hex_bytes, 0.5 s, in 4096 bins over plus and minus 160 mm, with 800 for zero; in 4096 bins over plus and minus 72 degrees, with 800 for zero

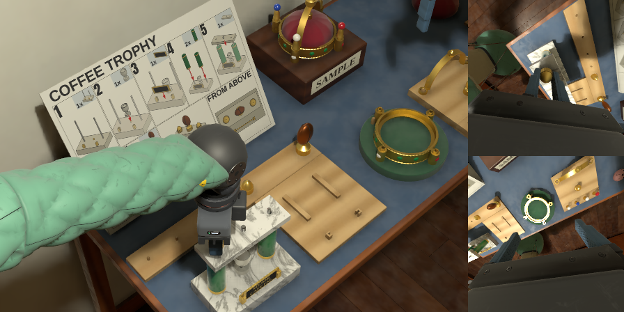R 386 839 997, 0 100 0, 90 0 44, 110. L -24 971 612, 0 100 0, 3 0 100, 23. Camera 1935, 0 78 63, 100 0 0

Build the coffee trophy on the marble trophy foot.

8017FF800800800800000802801876800800800FEB
